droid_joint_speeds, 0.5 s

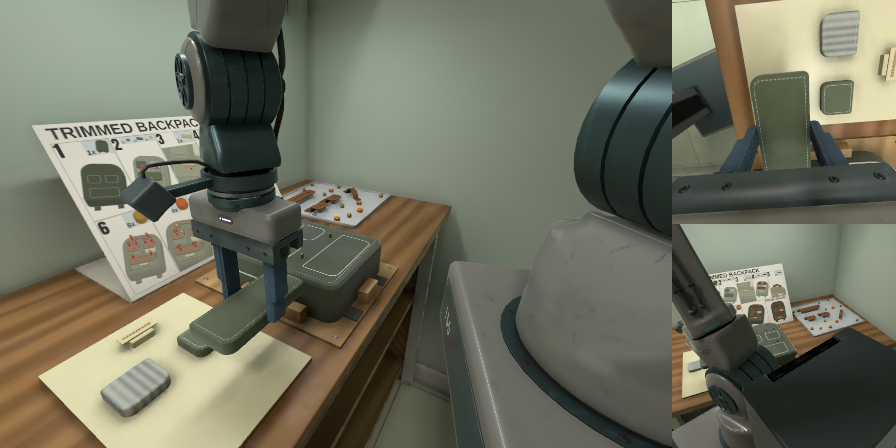R joints -21 25 -32 138 35 24 -114, 388 -43 104, 0 0 -100, 96 -29 0, 57. Torso joints 553. Base. Camera 239 214 324, 19 -90 -40, -98 -22 3

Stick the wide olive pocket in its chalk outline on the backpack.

[0.61, -0.10, -0.09, -0.01, -0.17, 0.09, -0.54, 0.58, 0.001, 0.000, 0.000, 0.000]
